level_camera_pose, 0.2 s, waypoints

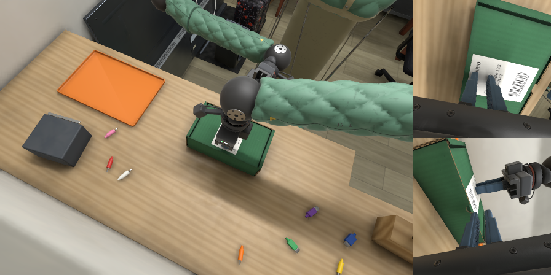R 148 584 386, -57 6 -82, -3 -100 -5, 12. L 92 591 262, 0 100 0, 41 0 91, 16. Base. Camera 677, 5 91 42, 100 -6 0
R537646346443506418497400495012 L523648315500600500541500591016 B500500500

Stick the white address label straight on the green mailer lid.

R524641356448516416493401486031 L526647323499600500541500591016
